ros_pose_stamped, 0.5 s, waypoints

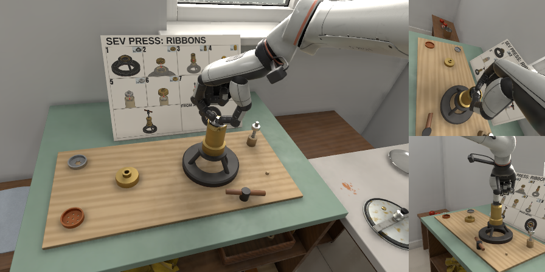R 765 -131 167, -1 1 -100, 81 59 0, 1, tips 25 49 155, 26 78 157, 9 64 89, -14 61 80, -31 59 73. Camera 343 163 559, 64 -40 -65, -46 -88 10
pose: {position: {x: 0.7648, y: -0.1309, z: 0.1667}, orientation: {x: -0.453, y: -0.891, z: -0.001, w: 0.005}}
gripper: {position: 0.0009}
thumb: {thumb_x: 0.0245, thumb_y: 0.0489, thumb_z: 0.1552}
index: {index_x: 0.0261, index_y: 0.0778, index_z: 0.1565}
middle: {middle_x: 0.0092, middle_y: 0.0644, middle_z: 0.0886}
ring: {ring_x: -0.0141, ring_y: 0.0608, ring_z: 0.0797}
little: {little_x: -0.0311, little_y: 0.0595, little_z: 0.0726}

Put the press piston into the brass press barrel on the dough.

pose: {position: {x: 0.7659, y: -0.1297, z: 0.1674}, orientation: {x: -0.453, y: -0.892, z: -0.001, w: 0.004}}
gripper: {position: 0.0044}
thumb: {thumb_x: 0.0246, thumb_y: 0.0467, thumb_z: 0.1553}
index: {index_x: 0.0261, index_y: 0.0807, index_z: 0.1566}
middle: {middle_x: 0.0092, middle_y: 0.0645, middle_z: 0.0886}
ring: {ring_x: -0.0142, ring_y: 0.0611, ring_z: 0.0792}
little: {little_x: -0.0306, little_y: 0.0594, little_z: 0.0727}
